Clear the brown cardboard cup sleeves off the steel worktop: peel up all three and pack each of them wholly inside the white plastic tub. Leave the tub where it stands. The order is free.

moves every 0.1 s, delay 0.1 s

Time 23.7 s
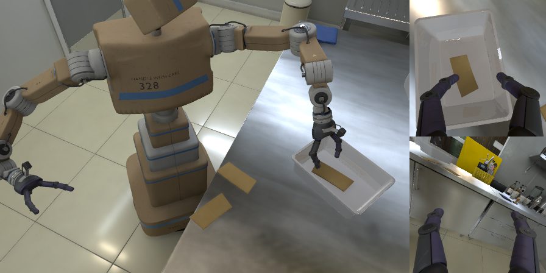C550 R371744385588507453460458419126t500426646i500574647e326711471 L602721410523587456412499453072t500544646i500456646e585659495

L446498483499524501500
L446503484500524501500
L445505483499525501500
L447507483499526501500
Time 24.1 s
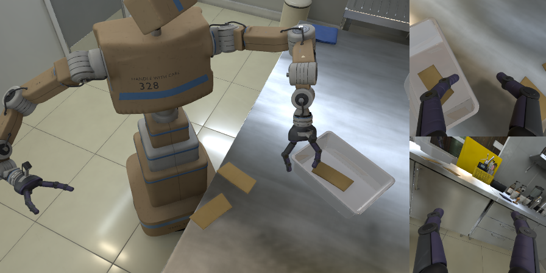C550 R371744385588507453460458419126t500426646i500574647e326711471 L578721403507586450401499486072t500544646i500456646e583658492

L447508484499526501500
L447509484499526501500
L448510483498525501500
L448511482498524501500
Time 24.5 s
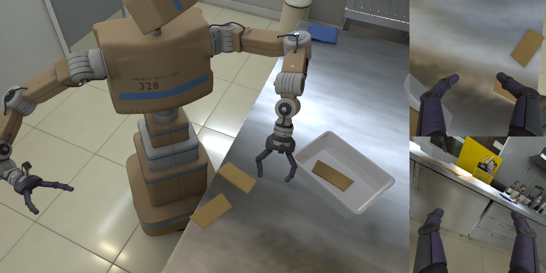C550 R371744385588507453460458419126t500426646i500574647e326711471 L554725395487586450403499524072t500544646i500456646e579660484

L446513483499524501500e475502473
L447514483499523501500e469495473
L448515483498522500500e464496472
L450517484498519500500e462504472
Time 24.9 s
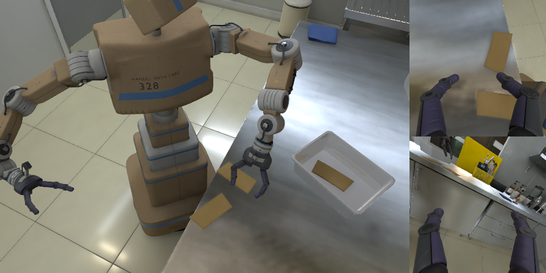C550 R371744385588507453460458419126t500426646i500574647e326711471 L530732387470585457417499556072t500544646i500456646e568660473

L451520485499517501500e460510473
L460519487499514501500e465513478
L469519490498510500500e470515483
L481516494499506500500e480514488
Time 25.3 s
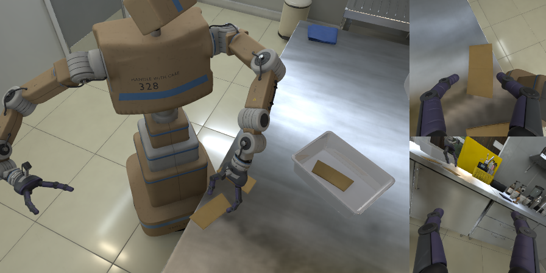C550 R371744385588507453460458419126t500426646i500574647e326711472 L511740381460585465433499574072t500544646i500456646e552663462

L489513498499504501500e488513493
L495508500e494510496
L500504501e496505499
L501501501
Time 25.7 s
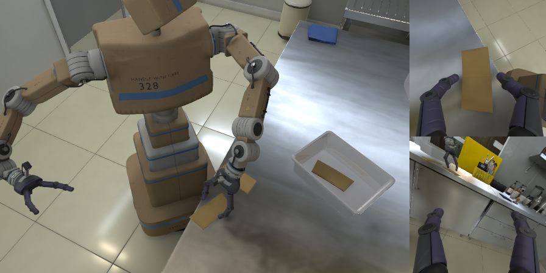C550 R371744385588507453460458419126t500426646i500574647e326711472 L506746380458584466437499578072t500544646i500456646e546667459

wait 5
L501498502
hold
hold
hold
L501500501
L502501501500501499500
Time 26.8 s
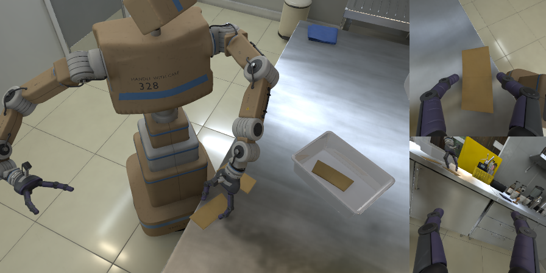C550 R371744385588507453460458419126t500426646i500574647e326711472 L506746380458584466437500577072t500544646i500456646e546667459

L502502501
L502503501
L502504501
L501504502
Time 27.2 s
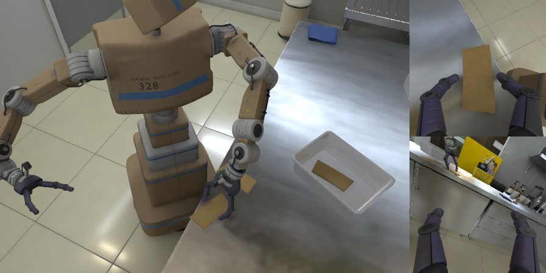C550 R371744385588507453460458419126t500426646i500574647e326711472 L507747379458585466437500578072t500544646i500456646e545668458

L500504502
L500504502
L500498502
hold
